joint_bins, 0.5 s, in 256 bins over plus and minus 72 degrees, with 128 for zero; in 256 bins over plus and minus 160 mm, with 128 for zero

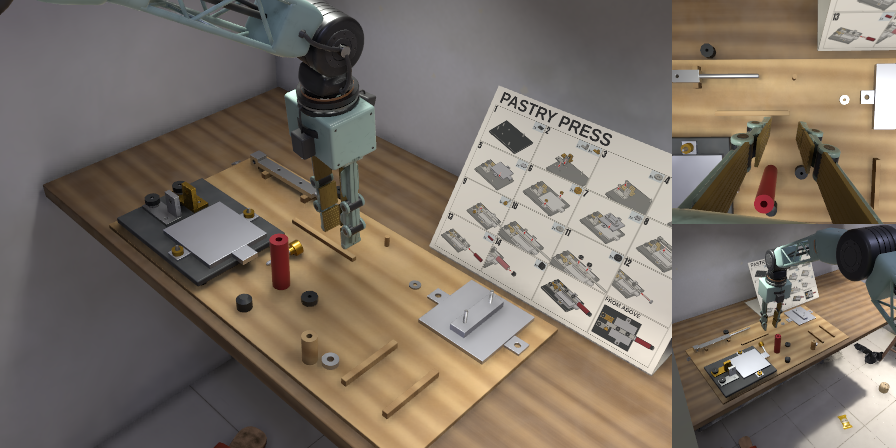R joints 9 64 55 2 54 -1, 1091 -158 94, 11 1 -99, -15 -99 -2, 44. Torso joints 153. Base. Camera 382 -864 844, 56 57 -60, 71 -70 0

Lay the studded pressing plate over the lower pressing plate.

140 133 117 132 127 107 64 128 128 128 128
